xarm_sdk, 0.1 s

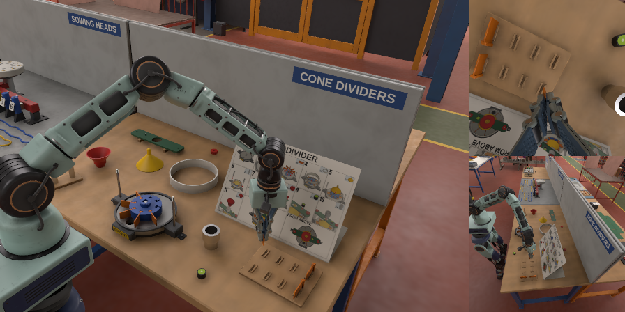R 491 -354 944, 3 1 -100, -65 76 -1, 2. Base. Camera -275 -724 1714, 72 46 -52, 56 -83 5
arm.set_servo_cartesian([491.4, -354.1, 943.6, -179.4, 1.5, -139.5])
arm.set_gripper_position(11)
base.move(0.0, 0.0, 0.0)

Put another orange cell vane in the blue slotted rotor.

arm.set_servo_cartesian([490.5, -329.3, 946.6, -179.1, 1.7, -130.3])
arm.set_gripper_position(0)
base.move(0.1, 0.0, 0.0)
